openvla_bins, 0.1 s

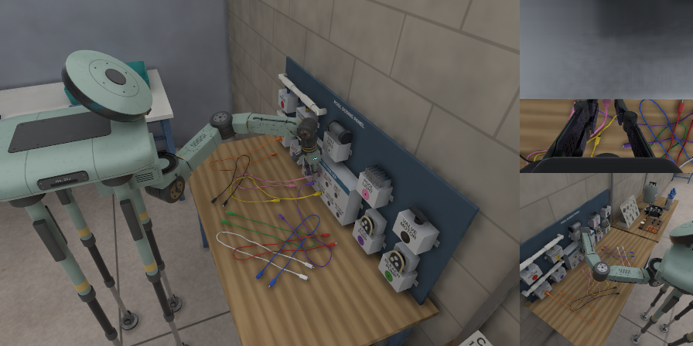R 235 1 1461, 20 71 68, 36 59 -72, 27. Base. Camera 1072, 0 -77 -63

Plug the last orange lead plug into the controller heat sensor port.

128 128 128 128 128 128 66 128 128 128
